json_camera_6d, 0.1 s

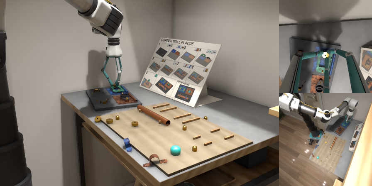R -129 -48 1394, 0 96 29, 100 1 -3, 18, tips 0 -15 198, 14 3 199, -11 12 199. Base. Camera 406, -1 -96 -29
{"arm": {"position": [-0.129, -0.048, 1.394], "rotation": [0.036, -0.291, 0.956, 0.999, 0.007, -0.035], "gripper": 0.018, "thumb": [0.000, -0.015, 0.198], "index": [0.014, 0.003, 0.199], "middle": [-0.011, 0.012, 0.199]}, "base": [0.000, 0.000, 0.000]}

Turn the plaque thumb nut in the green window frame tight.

{"arm": {"position": [-0.128, -0.049, 1.394], "rotation": [0.183, -0.287, 0.940, 0.983, 0.052, -0.175], "gripper": 0.002, "thumb": [0.000, 0.003, 0.192], "index": [-0.016, -0.002, 0.187], "middle": [0.010, -0.011, 0.187]}, "base": [0.000, 0.000, 0.000]}
